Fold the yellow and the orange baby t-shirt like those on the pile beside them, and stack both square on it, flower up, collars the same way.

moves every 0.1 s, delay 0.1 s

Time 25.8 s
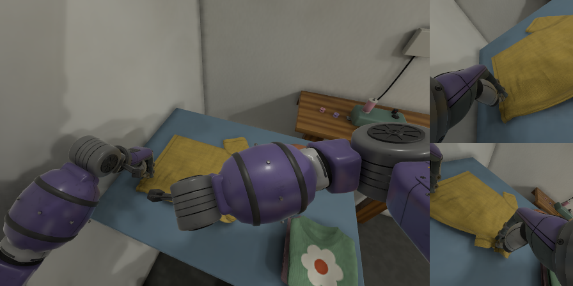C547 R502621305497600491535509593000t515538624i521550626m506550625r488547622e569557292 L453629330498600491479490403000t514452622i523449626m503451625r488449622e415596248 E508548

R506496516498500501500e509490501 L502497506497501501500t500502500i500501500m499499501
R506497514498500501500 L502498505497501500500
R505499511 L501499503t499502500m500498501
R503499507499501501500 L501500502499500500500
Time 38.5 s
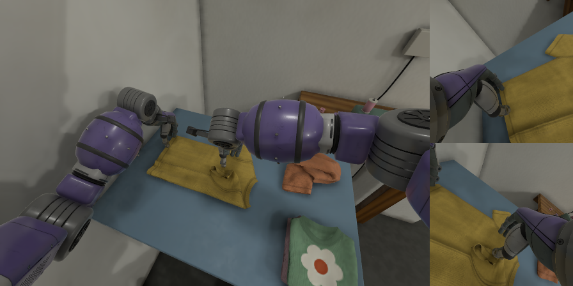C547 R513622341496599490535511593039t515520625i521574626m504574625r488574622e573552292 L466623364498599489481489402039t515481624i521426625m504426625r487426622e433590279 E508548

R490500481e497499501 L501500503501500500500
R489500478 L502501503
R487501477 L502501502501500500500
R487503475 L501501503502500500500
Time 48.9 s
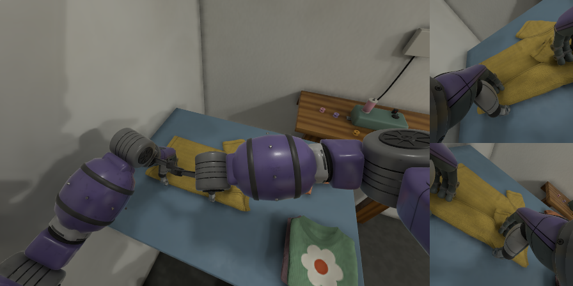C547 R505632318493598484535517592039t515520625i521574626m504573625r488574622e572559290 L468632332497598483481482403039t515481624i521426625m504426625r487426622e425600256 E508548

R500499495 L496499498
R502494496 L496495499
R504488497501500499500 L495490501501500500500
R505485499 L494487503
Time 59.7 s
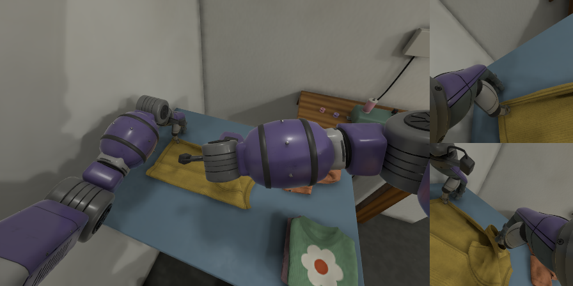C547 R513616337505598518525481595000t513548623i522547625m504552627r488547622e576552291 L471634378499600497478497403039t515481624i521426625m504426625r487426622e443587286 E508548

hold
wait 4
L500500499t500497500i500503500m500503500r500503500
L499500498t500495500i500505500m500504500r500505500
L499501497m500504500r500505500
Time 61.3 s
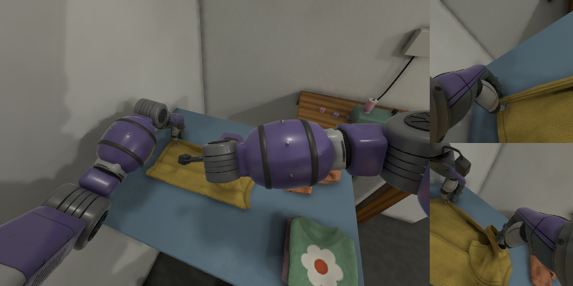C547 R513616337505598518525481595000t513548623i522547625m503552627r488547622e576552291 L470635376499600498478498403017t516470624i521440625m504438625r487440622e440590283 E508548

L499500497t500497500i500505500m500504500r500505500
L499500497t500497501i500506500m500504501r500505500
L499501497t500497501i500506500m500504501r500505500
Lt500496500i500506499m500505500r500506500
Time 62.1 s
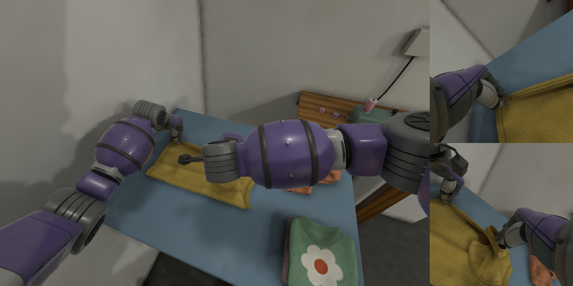C547 R513616337505598518525481595000t513548623i522547625m503552627r488547622e576552291 L470634374499600498478498403000t515464626i521449626m504448626r487453622e439590282 E508548

Lt502478492i498513495m500507496
L500501499501500499500t504463481i497522489m501512493
L500499499t506453472i496528484m501515491
L500497499502500500500
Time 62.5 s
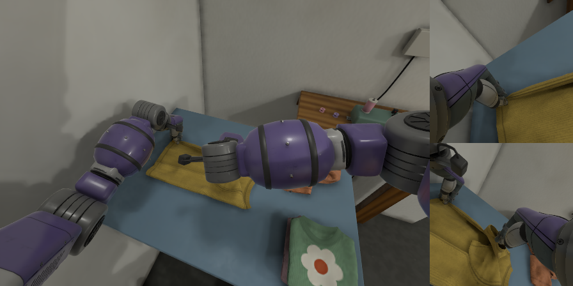C547 R513616337505598518525481595000t513548623i522547625m503552627r488547622e576552291 L470634374500600498478498403000t516463625i521449626m507450626r487453622e439591281 E508548

L500494499502500500500m499514492
L499492498502500499500
L499492497503500499500
R500501500 L498493495503500499500
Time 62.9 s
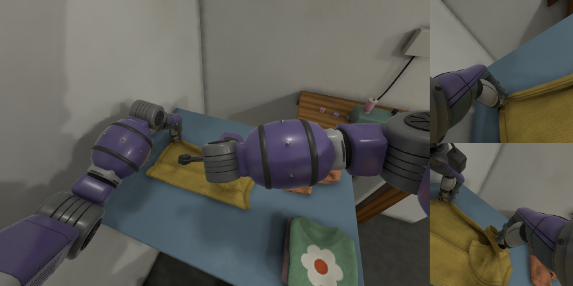C547 R513616337505598518525481595000t513548623i522547625m503552627r488547622e576552291 L469631373501600502478502403000t516461625i522449626m503454624r487453622e437592279 E508548

R499502497501501500500 L497493494504500499500
R498503494 L497493493505500499500
R496504492502502499500 L497494491505500499500
R496504492502502499500 L496494489505500499500
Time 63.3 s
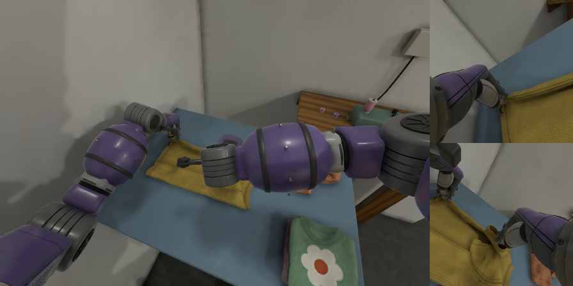C547 R512617335505598520527480594000t513548623i522547625m503552627r488547622e575554291 L468628370502600508478509403000t516461625i522449626m503454624r487453622e434594274 E508548

R496506490502502499500 L495496489506500498500
R496507489502503499500 L495498488506500498500
R496508490503503499500 L496500488506500499500
R496509491503503499500e491507500 L496501489505500499500
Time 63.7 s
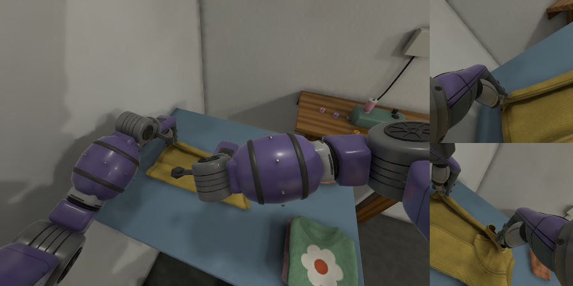C547 R511619331508597523530476592000t513548623i522547625m503552627r488547622e572557291 L466627366504598517478517404000t516461625i522449626m503454624r487453622e430597267 E508548

R496510490502503499500e490507500 L496503489505500499500
R496510491502503499500 L496503489505500499500
R496511492503502499500m502483490 L496504490505500499500
R498511493503502499500 L496504491504500499500
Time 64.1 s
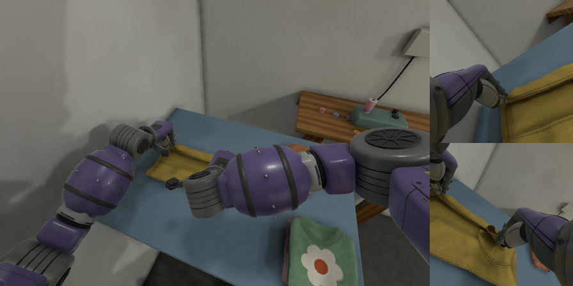C547 R509624327510596526533472590000t513548623i522547625m503552627r488547622e568561290 L465628362505597524478525406000t516461625i522449626m503454624r487453622e427599259 E508548

R498511495502502499500 L497505493504500499500
R498510496501502500500 L498506494503500499500
R498509496501501500500 L499506496503500499500
R500507497501501500500 L499505496
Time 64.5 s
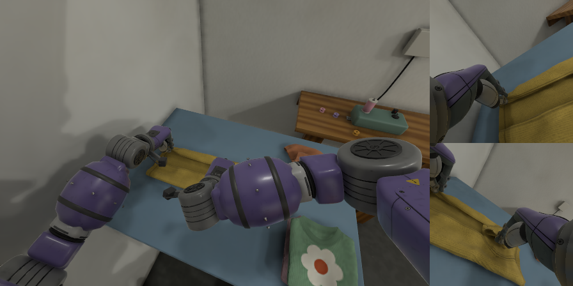C547 R509628325511595528535470589000t513548623i522547624m503552627r488547622e566564289 L464630359507596529479530407000t516461625i522449626m503454624r487453622e426601254 E508548

R500504498 L499503498501500500500
L499501499501500500500
hold
L500500500
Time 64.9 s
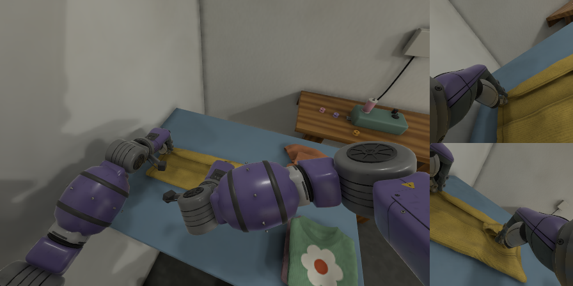C547 R508629325511595528535470588000t513549623i522547624m503552627r488547622e565565289 L464631359507595530479531407000t516461625i522449626m503454624r487453622e426601253 E508548

hold
hold
R500500501
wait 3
R499500498
R498501495
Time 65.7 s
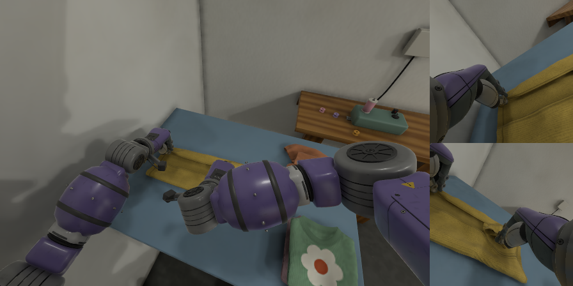C547 R509629325511595528536470588000t513549623i522547624m503552627r488547622e565565289 L464631359507595530479531407000t516461625i522449626m503454624r487453622e426601253 E508548

R498501493
R498501494
R498501497
Re497498502
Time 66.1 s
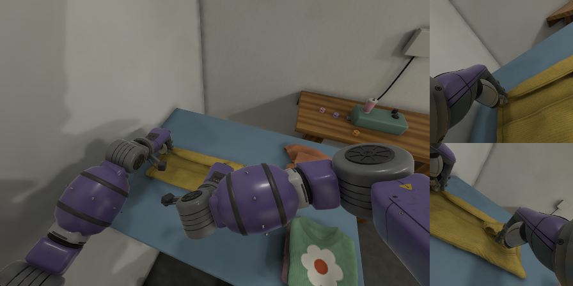C547 R508629323511595528535469588000t513549623i522547624m503552627r488547622e565566289 L464631359507595530479531407000t516461625i522449626m503454624r487453622e426601253 E508548

hold
hold
Rm502484491
R500500499t508533479i496479488m502486492 Lt505457474i496528485m502509494r500499500
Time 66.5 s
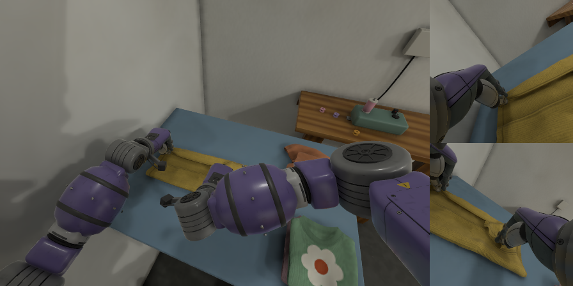C547 R507629323511595528535470588000t512551622i521546624m503550626r488547622e564566289 L464631358507595530479531407000t516461625i522449626m503454624r487453622e426601253 E508548

R500500498t506518490i498492496m501495496r499506500 L499500498t503471486i498515493m501500498r500493500
R499499496499500500500t503491500i500510501m500510501r499514500 L499499497499500500500t500497497i499494500m501487501r499482502
R499498496t502476503i500516501m500513500r500518501 L499499496t498512499i499484500m501485501r500481500
R498498496499500500500t503475503i501517502r501511500 L499499496t498517501i496484499m501480502
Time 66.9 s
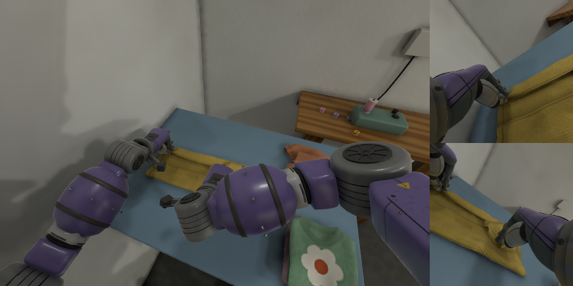C547 R507629322511595528535470589000t512550621i521549624m503555626r487556622e564566289 L463631358507595529479530407000t516458623i524446626m504447624r487442623e426601253 E508548

R498499496i501517502m501509499r500509500 L499499496t499517502i497487499r501494499
R498499496499500501500i500508500r500504499 L499499496499500500500t500507501i499495500m500493501
R499499496 L499499496t500501500i500499500m499499500
R499498496498500501500 L499499496i500501500
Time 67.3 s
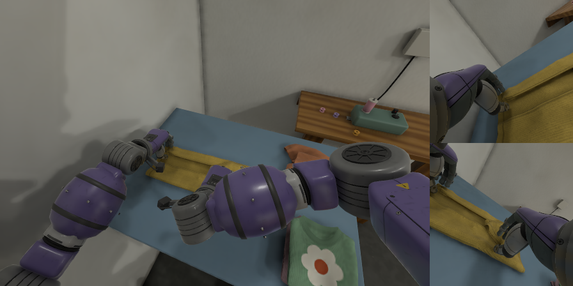C547 R506628320510596527536471589025t515526624i522567625m504567625r487567622e564566289 L463630356507596529479529407029t515475625i521431625m504431626r488432622e425601251 E508548

R498494494496499501500 L499497496499500500500t500499500i500501500m500501500
R497490493495498502500 L499496496498500501500
R499486493493498502500 L499494496497500501500
R501484495492497503500 L499492495496500501500
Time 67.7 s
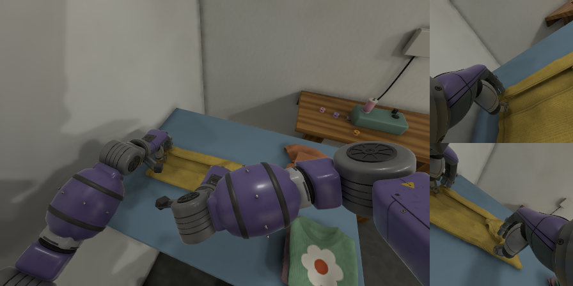C547 R506625317508597521535477591026t515526624i521567625m504567625r488568621e566564289 L463629354506596527479527406027t515474625i521432625m504432626r488432622e424600251 E508548

R506481497492494503500e519483502 L499490495496500501500
R510480498492492502500e525479502 L499490494495500501500
R515479499492491502500e530478499 L499489494495500501500
R518480499492491502500e533479496 L499489495495500501500
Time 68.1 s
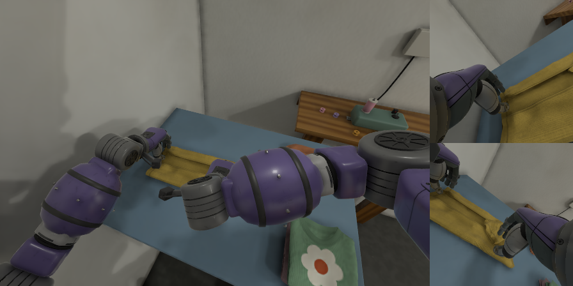C547 R508618315503599510527489596026t515526624i521567625m504567625r488568621e576557290 L462625352505598521478521405027t515474625i521432625m504432626r488432622e422599253 E508548

R521481500494490502500e536479492 L499487496496500501500
R520486500496490501500e532482490 L499489495496500501500
R521489501497489500500e531483488 L499488496496500501500
R521491503498490500500e529485487 L500489497496500501500
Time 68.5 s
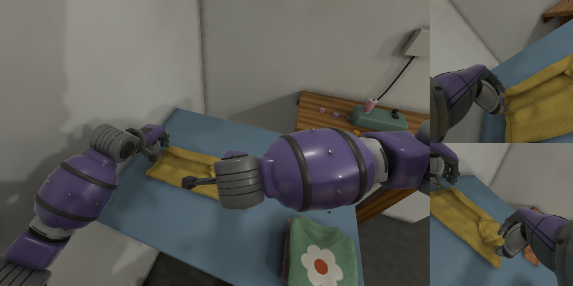C547 R516611315500600503513497599026t515526624i521567625m504567625r488568621e589549286 L462621349503599515478515404027t515474625i521432625m504432626r488432622e421597256 E508548

R521493504498491500500 L500490497496500501500
R520495505499492500500 L500490497497500501500
R516496505499493501500 L500492499498500501500
R513498503499495500500 L500494499498500500500
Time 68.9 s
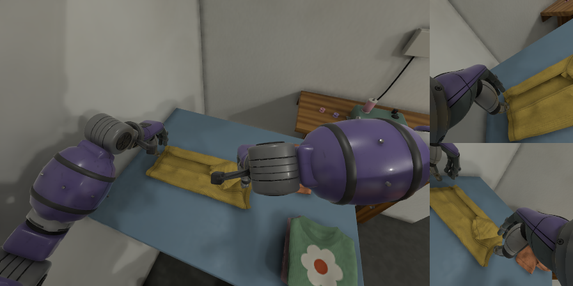C547 R525608317500600501500499600026t515526624i521567625m504567625r488568621e600545280 L461616348502599510478510403027t515474625i521432625m504432626r488432622e420596259 E508548

R508499502
R503500501500499500500
hold
hold
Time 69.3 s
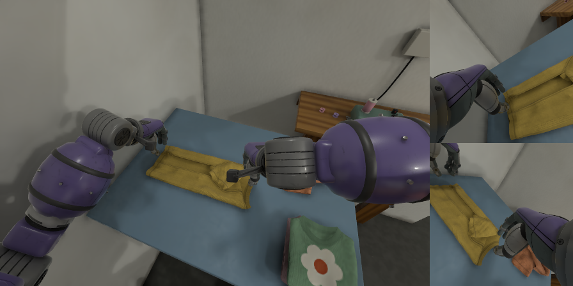C547 R528608317500600500496500600026t515526624i521567625m504567625r488568621e602544278 L462615348502600509478509403027t515474625i521432625m504432626r488432622e420596259 E508548

R497501504500498500500t500496500i500504500m500505500r500504500 L502501496
R495503507500495500500t500494500i500507500m500507500r500507500 L503501492501500500500
R493504510500493500500 L505502488502499500500
R493505512500492500500 L505503486503498500500
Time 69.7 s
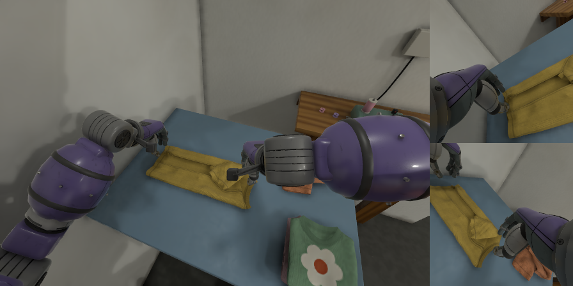C547 R526608319500600500492500600035t515522624i521572625m504572625r488573621e601544279 L462615346502600510478510403027t515474625i521432625m504432626r488432622e420597257 E508548

R491505514500491500500 L506503484503498499500
R490505515500490500500t500499500e494496506 L506503483503498499500
R489505517500489500500 L507504481503498499500
R489506518500488500500 L508505479504498500500
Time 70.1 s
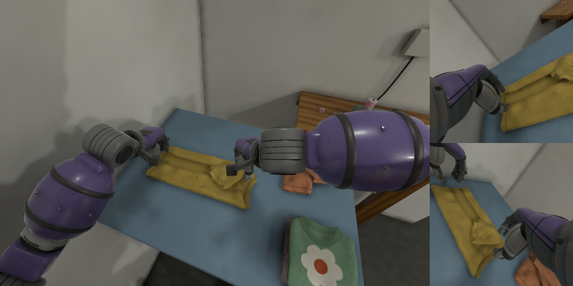C547 R523610325500600500478500598039t515520624i522574625m504574625r488575621e599543282 L465617339503599514481514403027t515474625i521432625m504432626r488432622e421599249 E508548

R489507518500487500500 L508504478504498500500
R489507519501487500500 L508504477504498499500
R487507520501486501500 L509504477504498499500
R487507520500486501500 L509505477504498499500
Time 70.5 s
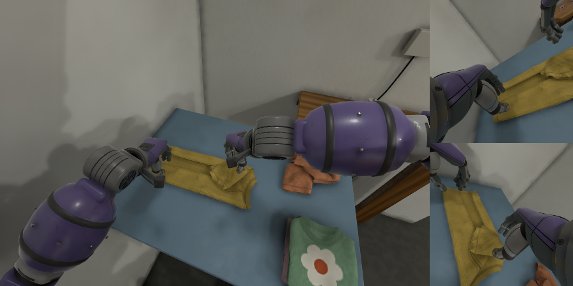C547 R518613333500600500460500592040t515519624i521574625m504574625r488575621e594543284 L468618330503598520484520403027t515474625i521432625m504432626r488432622e422602238 E508548

R488506520500487500500 L508505477504498500500e502502473
R488506519500487500500 L508505477504498500500
R488507518500487500500e483494510 L508504478504498499500
R489507518500488500500 L508504479504498499500
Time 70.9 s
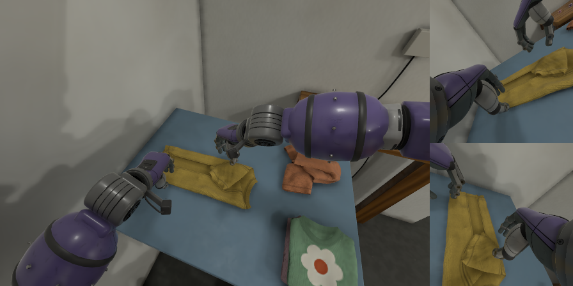C547 R512616341500600500443500582040t515519624i521574625m504574625r488575621e588542288 L472620321503597526487526404027t515474625i521432625m504432626r488432622e424603226 E508548

R489506518500489500500 L507504480503498499500
R490505516500489501500 L507504481503498500500
R491504514501490501500 L506503484503499500500
R492504513501491500500 L505503486503499500500
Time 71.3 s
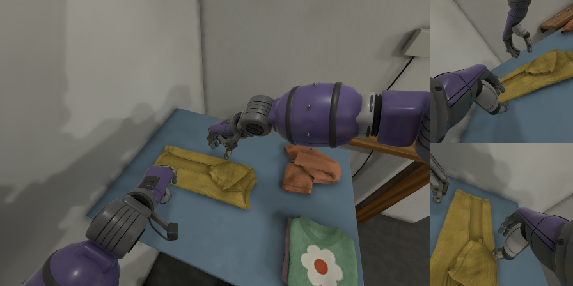C547 R508618348500600499431500572040t515519624i521574625m504574625r488575621e581541292 L475621313503595531490531405027t515474625i521432625m504432626r488432622e427603215 E508548

R493504511501493500500 L505503487502499499500
R494503509500494500500 L504503489501499499500
R497503505500496500500 L502502494501499500500
L501500498
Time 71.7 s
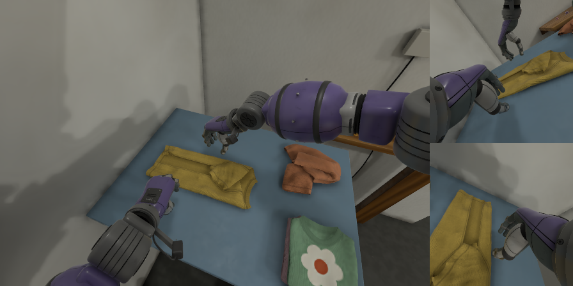C547 R505620353500600500424500565040t515519624i521574625m504574625r488575621e576544293 L476622308503594534492534406027t515474625i521432625m504432626r488432622e429602209 E508548

hold
hold
B500500501
B500500510
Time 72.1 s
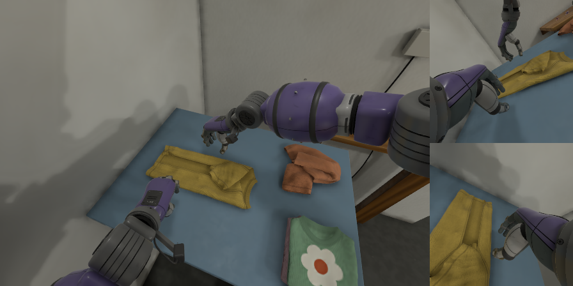C547 R505620353500600500423500564040t515519624i521574625m504574625r488575621e576544293 L477622308503594534492534406027t515474625i521432625m504432626r488432622e430602209 E508548

B500501526
B501502544
B501503558
B501504566
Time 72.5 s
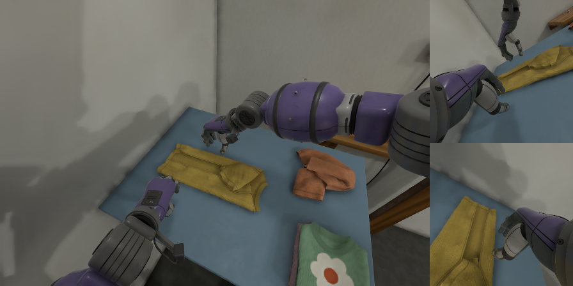C547 R505620353500600500423500564040t515519624i521574625m504574625r488575621e576544293 L477622308503594534492534406027t515474625i521432625m504432626r488432622e430602209 E508548

B501504566
B501503559
B501502546
B501501528
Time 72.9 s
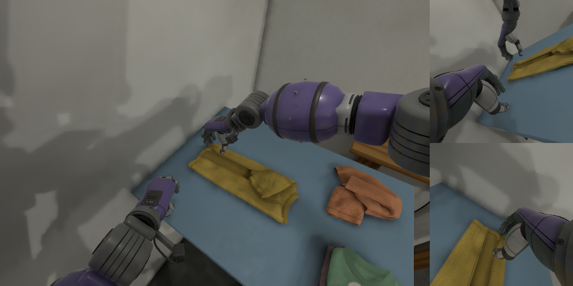C547 R505620353500600500423500564040t515519624i521574625m504574625r488575621e576544293 L477622308503594534492534406027t515474625i521432625m504432626r488432622e430602209 E508548

hold
hold
hold
hold
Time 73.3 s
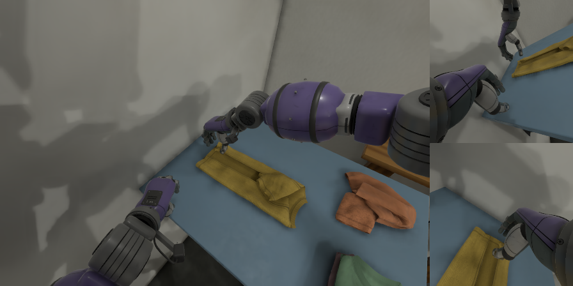C547 R505620353500600500423500564040t515519624i521574625m504574625r488575621e576544293 L477622308503594534492534406027t515474625i521432625m504432626r488432622e429602209 E508548

hold
R498502501
R495504502
R493507502499499499500
R492508502
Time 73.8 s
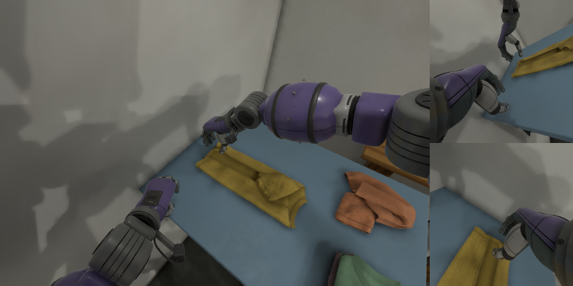C547 R504621353500600500423500564040t515519624i521574625m504574625r488575621e574545293 L477622308503594534492534406027t515474625i521432625m504432626r488432622e430602209 E508548

R491510502499500499500
R492510503499500499500
R493512503499499499500
R495513502499499499500
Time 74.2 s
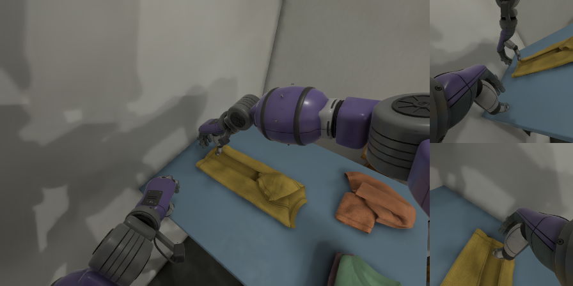C547 R501625354502600498423502564040t515519624i521574625m504574625r488575621e569549294 L477622308503594534492534406027t515474625i521432625m504432626r488432622e430602209 E508548

R496513501500499499500
R497513501
R498512501
R499511501500499500500
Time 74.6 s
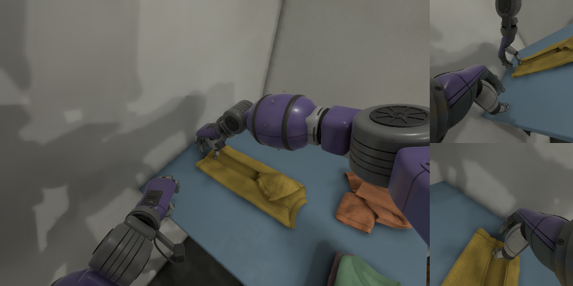C547 R499631355503600498422503563040t515519624i521574625m504574625r488575621e565553294 L477622308503594534492534406027t515474625i521432625m504432626r488432622e430602209 E508548

R499510500
R500508500
R500505500
hold
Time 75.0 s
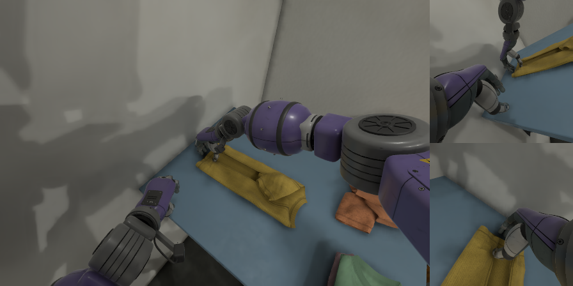C547 R499634355502600498421503562039t515519624i522574625m504574625r488575621e564556293 L477622308503594534492534406027t515474625i521432625m504432626r488432622e430602209 E508548

Ri499500500
Rm499501500
Rt500503500i499498500m499498500r500497500
R502502499t500505500i500496500m500495500r500495500
Ri500496500
R503502498t500504500i500495500m500495500r500495500
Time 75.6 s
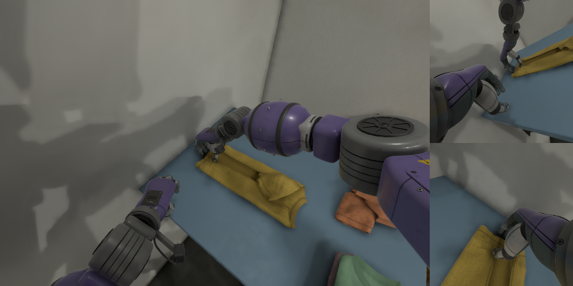C547 R499634355502600498421503562035t515522624i521572625m504571625r488571621e564556293 L477622308503594534492534406027t515474625i521432625m504432626r488432622e430602209 E508548

R504502498t500504500i500495500m500495500r500495500
R504502498t500504500i500495500m500495500r500495500
R503502498t500504500i500495500m500495500r500495500
R503502497t500504500i500495500m500495500r500495500
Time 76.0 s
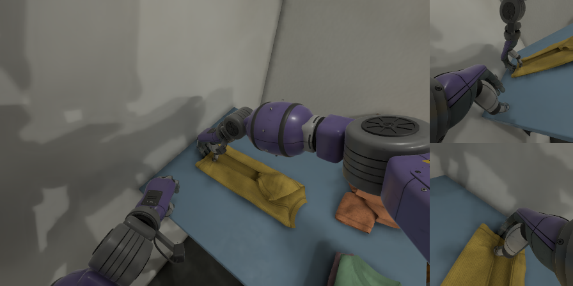C547 R500634354502600498421503562025t515526624i521568625m504565625r488565621e566555293 L477622308503594534492534406027t515474625i521432625m504432626r488432622e430602209 E508548

R503502497t500504500i500495500m500495500r500495500
R504502498t500504500i500495500m500495500r500495500
R504502498t500504500i500494500m500495500r500495500
R504502498t500504500i500494500m500495500r500495500
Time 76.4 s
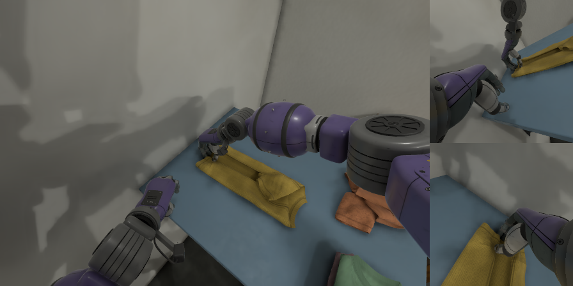C547 R501634353502600498421503562015t515531624i521563626m504559625r488559622e567555293 L477622308503594534492534406027t515474625i521432625m504432626r488432622e430602209 E508548

R503502497t500504500i500494500m500494500r500495500
R503502497t500504500i500493499m500494499r500495500e502496501
R503503498t500504500i500493499m500494499r500495500
Rt500504500i500493499m500494499r500495500
